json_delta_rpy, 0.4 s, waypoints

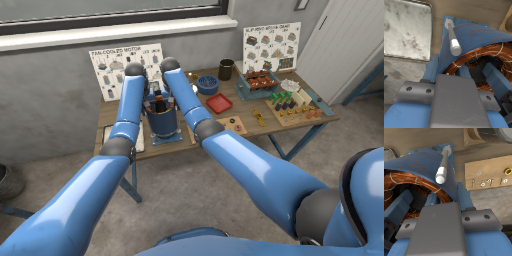R 691 -55 174, 0 2 -100, 2 -100 -2, 40. L 691 66 174, 1 -2 -100, 0 -100 2, 41. Base. Head -13 53. Camera 100 -16 776, 59 -13 -80, -22 -98 0

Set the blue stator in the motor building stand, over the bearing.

{"right": {"position": {"x": -2.1, "y": -0.5, "z": -9.3}, "rotation": {"roll": -0.6, "pitch": 0.3, "yaw": -0.1}, "grip": 0.62}, "left": {"position": {"x": -2.1, "y": -0.4, "z": -9.4}, "rotation": {"roll": 0.8, "pitch": 0.5, "yaw": 0.1}, "grip": 0.64}, "base": {"forward": -0.1, "left": 0.0, "turn_left": 0.0}, "head": {"pan": 0.1, "tilt": -0.1}}
